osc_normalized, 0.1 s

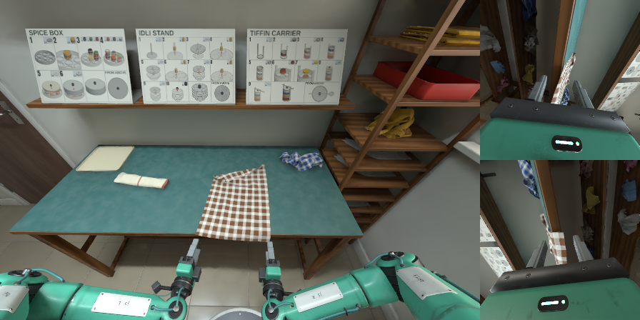R 401 -117 771, 97 -5 -23, -23 1 -97, 54. L 404 173 788, 97 -11 -22, 22 -2 97, 54. Base. Head 0 42. Camera 137 1 1495, 74 0 -67, 0 -100 0

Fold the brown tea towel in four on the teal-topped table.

[0.025, 0.001, -0.002, 0.000, 0.000, 0.000, 0.01, 0.000, 0.000, 0.000, 0.000, 0.000, 0.000, 0.02, 0.000, 0.000, 0.000, 0.000, 0.000]
